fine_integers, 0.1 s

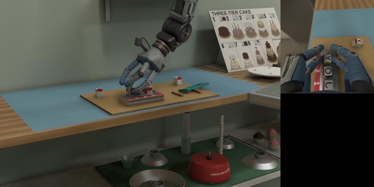R 812 164 67, 19 71 -67, 96 -27 -1, 15, tips 18 -15 147, 18 16 147, -18 17 147, -18 -17 147. Base. Camera -111 1034 379, 68 -68 -26, -71 -71 -1
81250,16367,6690,-19909,-15000,-8677,1472,1842,-1512,14672,1842,1560,14687,-1842,1693,14697,-1842,-1682,14717,0,0,0

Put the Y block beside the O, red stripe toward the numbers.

81255,16348,6033,-19918,-14996,-8683,1467,1842,-1583,14722,1842,1595,14698,-1842,748,14394,-1842,-686,14422,-3,-16,0
